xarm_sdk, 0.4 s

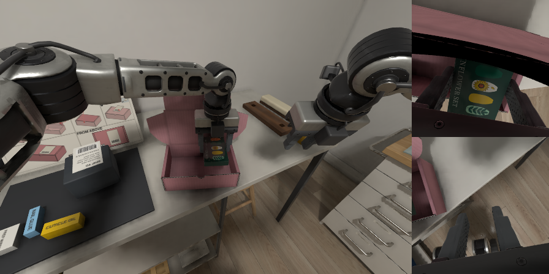R 404 -215 971, 35 0 -94, 0 -100 0, 32. L 484 -30 886, 0 1 -100, 5 -100 -1, 68. Base. Head 0 40. Camera 125 -1 1226, 77 0 -64, -1 -100 0
right.set_servo_cartesian([404.5, -215.3, 971.5, -180.0, -20.3, 0.0])
right.set_gripper_position(251)
left.set_servo_cartesian([483.6, -29.9, 885.7, -179.7, -0.1, 2.9])
left.set_gripper_position(524)
base.move(0.0, 0.0, 0.0)
head.move(-0.4, 39.8)

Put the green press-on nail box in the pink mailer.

right.set_servo_cartesian([404.3, -215.1, 971.1, -179.9, -20.3, 0.0])
left.set_servo_cartesian([485.5, -27.3, 866.5, -180.2, -0.1, 3.4])
left.set_gripper_position(441)
base.move(0.0, 0.1, 0.0)
